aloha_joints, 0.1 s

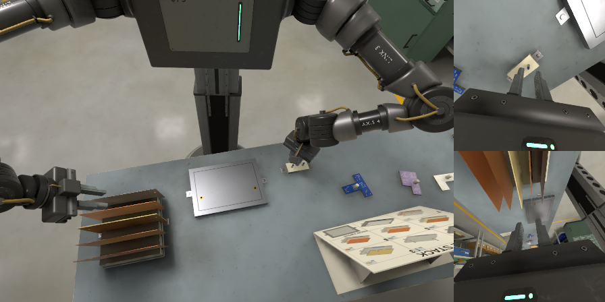R joints 98 46 -108 93 -62 34 -147, 509 -256 1121, -21 49 -84, -94 -34 4, 26. L joints 70 47 -125 132 -58 -43 125, 258 306 899, 0 1 -100, -67 -74 -1, 22. Torso joints 905. Base. Camera 711 63 1717, -51 -1 -86, -3 100 0
[1.213, 0.824, -2.175, 2.303, -1.017, -0.743, 2.175, 0.20, 1.708, 0.801, -1.883, 1.627, -1.087, 0.591, -2.564, 0.24, 0.905, 0.000, 0.000, 0.000]

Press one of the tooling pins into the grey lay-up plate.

[1.198, 0.828, -2.170, 2.288, -1.001, -0.748, 2.150, 0.20, 1.666, 0.795, -1.894, 1.481, -1.096, 0.684, -2.544, 0.24, 0.905, 0.000, 0.000, 0.000]
